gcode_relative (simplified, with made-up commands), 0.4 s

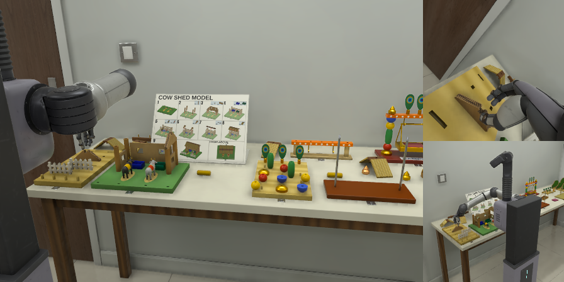R 537 123 864, 1 0 -100, 100 0 1, 24, tips 12 21 104, 20 58 105, 5 58 105, -8 34 55. Base. Camera -631 -636 1296, 93 20 -32, 20 -98 -3

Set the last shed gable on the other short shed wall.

G91 G1 X-0.3 Y-0.6 Z-26.4 A0.0 B0.0 C0.0 S24.1
